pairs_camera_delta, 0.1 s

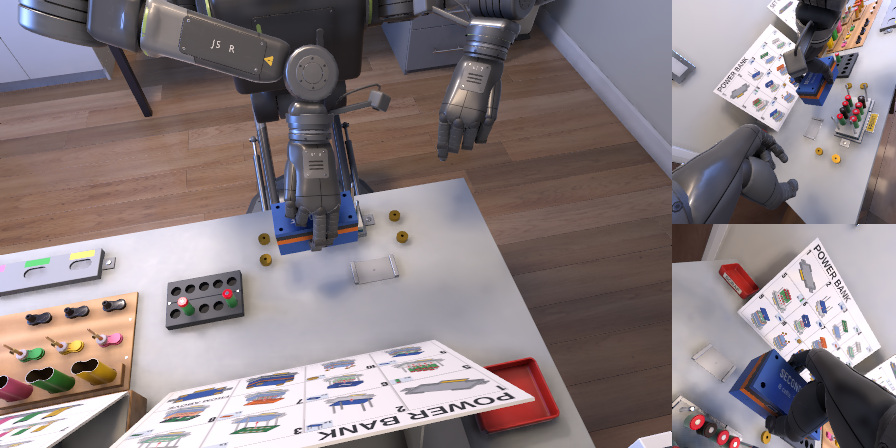R -32 1 655, -17 60 78, 21 80 -57, 52, tips 15 10 124, 24 78 125, 7 77 125, -10 43 56, -22 42 51. L 179 -127 675, 3 58 82, 38 -76 52, 15, tips 15 -26 124, 15 -68 125, 7 -43 74, -10 -40 66, -21 -39 60. Base. Camera 669, -3 -58 -82

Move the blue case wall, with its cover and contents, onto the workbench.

R: position x=-7 y=+34 z=-24 rotation rx=-0.3 ry=+0.1 rz=-0.1 grip=-15 thumb thumb_x=+2 thumb_y=+30 thumb_z=-6 index index_x=-2 index_y=-16 index_z=-3 middle middle_x=-1 middle_y=-15 middle_z=-4 ring ring_x=+0 ring_y=+0 ring_z=+0 little little_x=+0 little_y=+0 little_z=+0 | L: position x=+0 y=+0 z=+0 grip=-1 thumb thumb_x=+0 thumb_y=+0 thumb_z=+0 index index_x=+0 index_y=+1 index_z=+0 middle middle_x=+0 middle_y=+0 middle_z=-1 ring ring_x=+0 ring_y=+0 ring_z=+0 little little_x=+0 little_y=+0 little_z=+0 | base forward=+0 left=+0 turn_left=+0.0
